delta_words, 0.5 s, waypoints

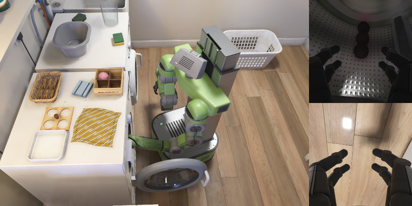R 56 1705 1443, -1 100 3, -98 0 -20, 50, tips 18 -33 146, 18 33 147, -18 33 147, -18 -33 146. L -340 1583 753, -77 63 -9, -11 1 99, 85, tips 18 51 147, 18 -51 147, -18 -52 147, -18 51 147. Base. Camera 1914, 0 79 61, 100 0 0

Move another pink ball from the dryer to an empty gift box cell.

R right 0 tipaway 0 open 1t500500500i500500500m500500500r500499501 L left 48 down 24 near 7 cw 4 tipleft 2 open 1t500500500i500500500m500500500r500500500
